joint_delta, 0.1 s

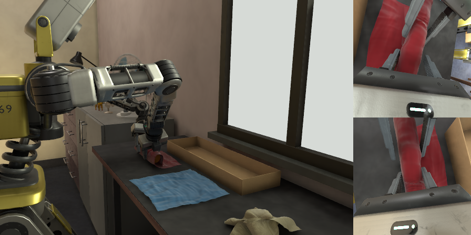R joints 97 -7 -129 80 -77 17 -12, 437 171 35, 14 57 -81, 99 1 17, 47. L joints 79 57 -102 86 -55 63 -74, 438 228 36, -13 -57 -81, -99 -1 16, 63. Torso joints 377. Base. Camera -2 -935 414, 44 88 -18, 89 -45 1

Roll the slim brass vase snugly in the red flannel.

R448533573463576582384490 L494527504541473448490500
